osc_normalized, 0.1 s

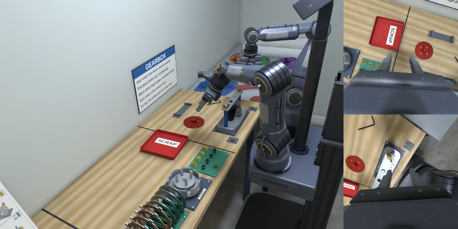R 287 -197 233, 0 0 -100, -84 -55 0, 50. L 416 140 205, 55 10 -83, 19 -98 0, 50. Base. Camera -97 1165 860, 47 -71 -52, -86 -51 -9

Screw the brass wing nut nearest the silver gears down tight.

done
